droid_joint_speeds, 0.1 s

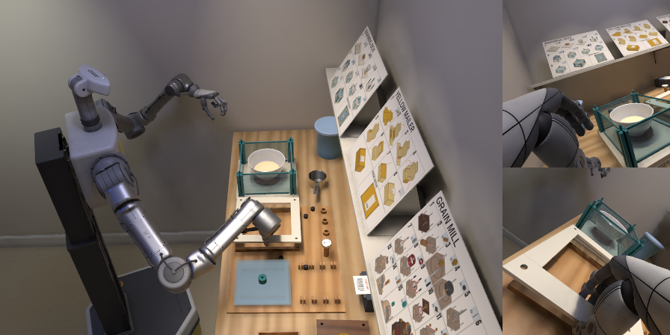R joints 16 62 -7 106 93 -77 -43, 553 -410 85, 2 3 -100, 39 92 4, 30, tips 15 26 134, 26 72 136, 6 72 136, -11 47 60. L joints 16 43 7 127 72 -69 13, 589 263 236, 19 -52 -83, -81 40 -44, 40, tips 14 -23 134, 26 -79 135, 7 -79 135, -11 -43 71. Torso joints 771. Base. Camera 139 -1575 1432, 24 74 -63, 93 -35 -6

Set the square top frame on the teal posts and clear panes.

[0.15, 0.17, 0.20, 0.09, 0.30, -0.16, 0.17, 0.86, 0.000, 0.000, 0.000, 0.000, 0.000, 0.000, 0.000, 0.000, 0.000, 0.000, 0.000, 0.000, 0.00, 0.00, 0.00, 0.00, 0.00, 0.00, 0.00, 0.61, 0.000, 0.000, 0.000, 0.000, 0.000, 0.000, 0.000, 0.000, 0.000, 0.000, 0.000, 0.000, 0.000, 0.000, 0.000, 0.00]
